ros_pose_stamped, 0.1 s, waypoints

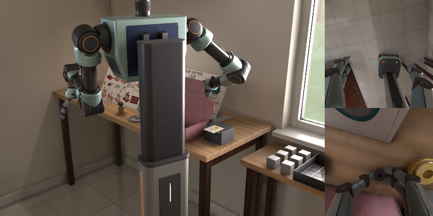R 290 -486 21, -1 0 -100, -84 -54 1, 16, tips 0 -17 144, 12 17 146, -12 16 145. L 472 211 159, 0 0 -100, 0 -100 0, 126, tips 0 75 145, 12 -74 147, -12 -74 147. Base. Camera -1321 636 796, 84 -44 -32, -47 -88 -1
right_pose: {position: {x: 0.2896, y: -0.4864, z: 0.0210}, orientation: {x: 0.876, y: -0.482, z: -0.004, w: 0.002}}
right_gripper: {position: 0.0163}
right_thumb: {thumb_x: 0.0000, thumb_y: -0.0167, thumb_z: 0.1439}
right_index: {index_x: 0.0115, index_y: 0.0174, index_z: 0.1460}
right_middle: {middle_x: -0.0115, middle_y: 0.0159, middle_z: 0.1454}
left_pose: {position: {x: 0.4718, y: 0.2110, z: 0.1588}, orientation: {x: -1.000, y: 0.000, z: 0.001, w: 0.001}}
left_gripper: {position: 0.1261}
left_thumb: {thumb_x: 0.0000, thumb_y: 0.0751, thumb_z: 0.1454}
left_index: {index_x: 0.0115, index_y: -0.0741, index_z: 0.1465}
left_middle: {middle_x: -0.0115, middle_y: -0.0741, middle_z: 0.1465}
base: {forward: 0.0000, left: 0.0000, turn_left: 0.000}

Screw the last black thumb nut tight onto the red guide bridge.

right_pose: {position: {x: 0.2903, y: -0.4870, z: 0.0303}, orientation: {x: 0.875, y: -0.484, z: 0.000, w: 0.003}}
right_gripper: {position: 0.0017}
right_thumb: {thumb_x: 0.0000, thumb_y: -0.0004, thumb_z: 0.1367}
right_index: {index_x: 0.0115, index_y: 0.0036, index_z: 0.1404}
right_middle: {middle_x: -0.0115, middle_y: 0.0028, middle_z: 0.1405}
left_pose: {position: {x: 0.4718, y: 0.2111, z: 0.1588}, orientation: {x: -1.000, y: 0.000, z: 0.001, w: 0.000}}
base: {forward: -0.0006, left: -0.0002, turn_left: 0.000}
